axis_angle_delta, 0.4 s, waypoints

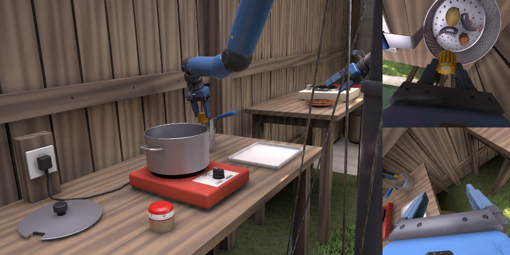R 464 -296 233, 69 44 -57, 30 -90 -32, 94. L 619 264 146, 19 -24 -95, 77 63 -1, 45. Base. Camera -745 715 423, 94 -27 -23, -29 -96 -6

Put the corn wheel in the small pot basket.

right position: -0.1 -0.1 0.0; rotation: 0.49 -0.86 0.12 0.1
left position: -0.2 0.0 -4.0; rotation: 0.28 -0.03 -0.96 1.6; gripper: 4.3
base: 0.0 0.0 0.0
